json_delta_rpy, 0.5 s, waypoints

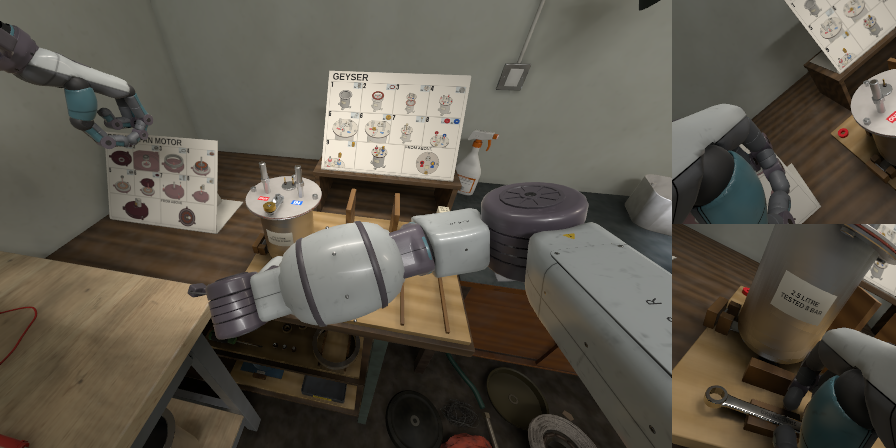R 575 221 31, 18 7 -98, 97 -20 16, 8, tips 24 38 133, 26 78 135, 9 55 92. L 633 514 371, 0 0 -100, -98 19 0, 0, tips 24 -49 133, 29 -65 135, 9 -54 85. Base. Head 11 40. Camera 228 16 574, 76 14 -64, 19 -98 0

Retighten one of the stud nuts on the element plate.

{"right": {"position": {"x": 9.3, "y": -22.6, "z": 179.1}, "rotation": {"roll": -1.5, "pitch": 2.7, "yaw": 4.8}, "grip": 0.09, "thumb": {"thumb_x": 0.0, "thumb_y": -2.2, "thumb_z": 0.0}, "index": {"index_x": 0.0, "index_y": 2.0, "index_z": 0.0}, "middle": {"middle_x": -1.0, "middle_y": 0.0, "middle_z": 1.0}}, "left": {"position": {"x": 0.2, "y": 0.0, "z": -0.1}, "thumb": {"thumb_x": 0.5, "thumb_y": -1.5, "thumb_z": -0.5}, "index": {"index_x": -0.6, "index_y": 0.9, "index_z": -0.7}, "middle": {"middle_x": 0.0, "middle_y": -0.1, "middle_z": -0.5}}}
